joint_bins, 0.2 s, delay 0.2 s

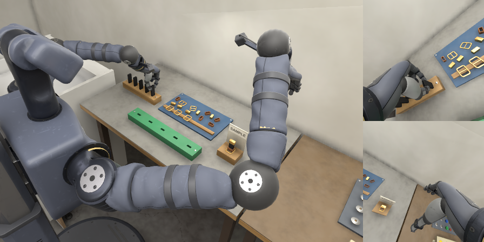R joints 118 54 -83 86 -95 89 -148, 579 -320 333, 0 0 -100, 100 0 0, 96, tips 15 -12 123, 21 106 124, 4 106 125, -13 107 122, -28 104 102. L joints 86 56 -84 112 56 -77 66, 566 238 80, 0 0 -100, -99 -11 0, 5, tips 15 -31 124, 16 -60 125, 6 -44 71, -10 -40 62, -21 -40 56. Torso joints 566. Base. Camera -74 -611 802, 53 54 -66, 73 -68 3

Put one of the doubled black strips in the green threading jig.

129 126 128 125 129 129 127 255 128 128 128 128 128 128 128 128 128 128 128 128 128 128 128 137 122 129 133 144 138 109 0 128 128 128 128 128 128 128 128 127 128 127 127 128 128 126 124 128 128 128
